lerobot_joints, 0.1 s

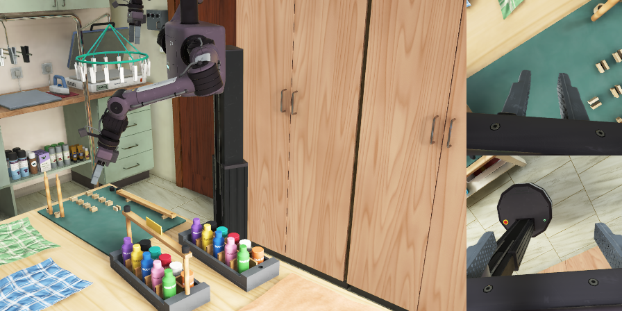R joints 46 142 13 140 -82 74 133, 223 -283 565, 12 6 -99, 2 -100 -6, 110. L joints 73 75 -92 107 -51 -16 -75, 505 338 194, 39 -7 -92, -18 -98 0, 30. Torso joints 924. Base. Camera 637 1920 827, -35 -87 -34, -93 37 0
{"right_j1.pos": 46.1, "right_j2.pos": 142.2, "right_j3.pos": 12.6, "right_j4.pos": 139.8, "right_j5.pos": -81.8, "right_j6.pos": 73.6, "right_j7.pos": 132.7, "right_grip.pos": 100, "left_j1.pos": 73.4, "left_j2.pos": 75.2, "left_j3.pos": -92.1, "left_j4.pos": 106.9, "left_j5.pos": -50.7, "left_j6.pos": -16.2, "left_j7.pos": -75.3, "left_grip.pos": 27, "t1.pos": 923.6, "forward.pos": 0.0, "left.pos": 0.0, "turn_left.pos": 0.0}

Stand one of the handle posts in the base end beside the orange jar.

{"right_j1.pos": 46.2, "right_j2.pos": 142.2, "right_j3.pos": 12.6, "right_j4.pos": 139.9, "right_j5.pos": -81.8, "right_j6.pos": 73.7, "right_j7.pos": 132.7, "right_grip.pos": 100, "left_j1.pos": 74.4, "left_j2.pos": 70.4, "left_j3.pos": -91.3, "left_j4.pos": 102.9, "left_j5.pos": -51.3, "left_j6.pos": -12.7, "left_j7.pos": -82.6, "left_grip.pos": 27, "t1.pos": 923.7, "forward.pos": 0.0, "left.pos": 0.1, "turn_left.pos": 0.0}
